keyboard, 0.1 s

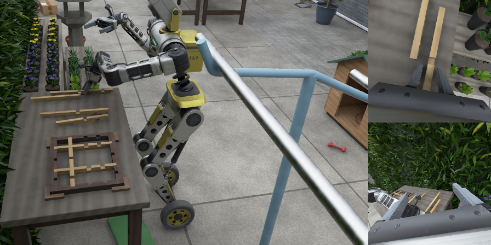R -426 746 2037, -60 7 -80, -79 6 61, 110. L -453 1023 1852, -47 88 -12, -26 0 97, 34. Base. Camera 1047, 4 54 84, 100 -8 0

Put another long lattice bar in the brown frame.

-
